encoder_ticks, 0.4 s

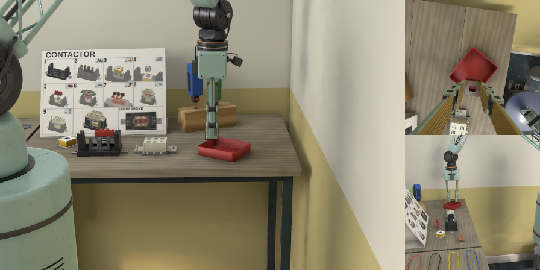R joints 84 48 101 2 32 -125, 124 -786 82, 1 1 -100, -65 76 0, 39. Torso joints 167. Base. Camera -1022 542 637, 63 -71 -31, -75 -66 -2
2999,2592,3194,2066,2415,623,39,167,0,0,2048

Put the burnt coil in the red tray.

3004,2597,3190,2048,2405,633,27,167,0,0,2048
